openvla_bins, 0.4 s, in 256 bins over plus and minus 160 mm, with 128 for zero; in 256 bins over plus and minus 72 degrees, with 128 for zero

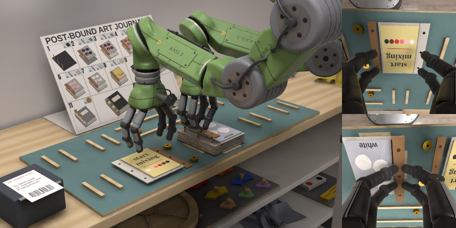R 72 27 1374, 2 92 38, -74 27 -62, 4, tips 18 -8 146, 18 12 146, -18 12 146, -18 -11 146. L -52 61 1272, 2 92 38, -74 27 -61, 76, tips 18 46 147, 18 -46 147, -18 -46 147, -18 46 147. Base. Camera 626, -2 -92 -38

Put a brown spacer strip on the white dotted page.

128 134 131 128 128 128 0 128 128 128 128 128 128 128 128 128 128 128 128 128 128 128 128 128 128 155 128 128 128 128 128 128 128 128 128 128 128 128 128 128 128
